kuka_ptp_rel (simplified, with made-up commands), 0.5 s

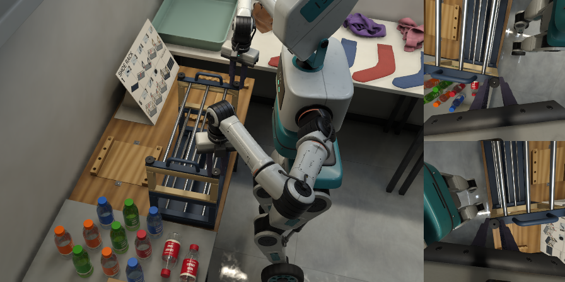R joints 126 39 -97 130 -58 85 23, 284 -123 1060, 0 0 -100, 90 -43 0, 29. L joints 125 70 -103 122 -69 100 -27, 348 303 1061, 0 0 -100, -98 -18 0, 29. Torso joints 365. Base. Camera 373 1164 2174, 0 -66 -75, -100 -4 4

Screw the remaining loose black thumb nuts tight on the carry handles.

R: PTP_REL {A1 9.35, A2 -1.50, A3 -9.67, A4 0.38, A5 3.72, A6 -6.82, A7 51.72}
R: GRIP(0.0)
L: PTP_REL {A1 -2.73, A2 0.44, A3 3.00, A4 0.17, A5 -0.59, A6 0.71, A7 -54.84}
L: GRIP(0.0)
SET_torso({t1 1.0})
